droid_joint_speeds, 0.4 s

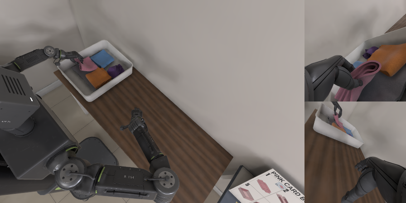R joints 92 57 -120 127 44 -32 44, 431 -119 924, 5 5 -100, 66 75 7, 78, tips 12 -6 104, 18 85 105, 3 84 105, -10 85 102, -23 84 88. L joints -27 59 20 93 110 -37 -50, 443 466 890, 30 -23 -93, -90 26 -35, 8, tips 14 -25 106, 18 -46 106, 3 -46 105, -11 -39 102, -23 -40 92. Torso joints 760. Base. Camera 188 -357 1828, 40 24 -89, 70 -70 13

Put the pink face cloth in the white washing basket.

[0.00, 0.00, 0.00, 0.00, 0.00, 0.00, 0.00, 0.04, 0.000, 0.000, 0.000, 0.000, 0.000, 0.000, 0.000, 0.000, 0.000, 0.000, 0.000, 0.000, 0.000, 0.000, 0.000, -0.02, -0.02, 0.01, 0.02, -0.02, 0.04, 0.01, 1.00, 0.000, 0.000, 0.000, 0.000, 0.000, 0.000, 0.000, 0.000, 0.000, 0.000, 0.000, 0.000, 0.000, 0.000, 0.000, 0.000, 0.000, 0.000, 0.000]
